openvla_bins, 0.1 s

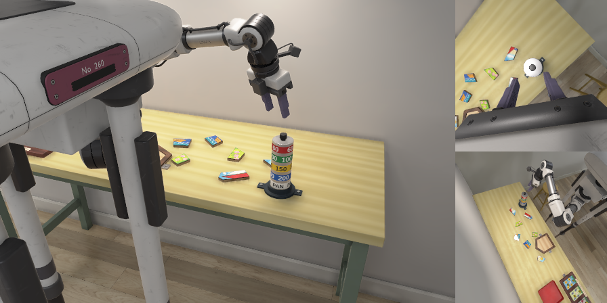R 131 -112 997, 29 71 64, 61 38 -70, 51. Base. Camera 663, -1 -87 -49

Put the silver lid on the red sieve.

125 124 124 128 128 128 117 128 128 128
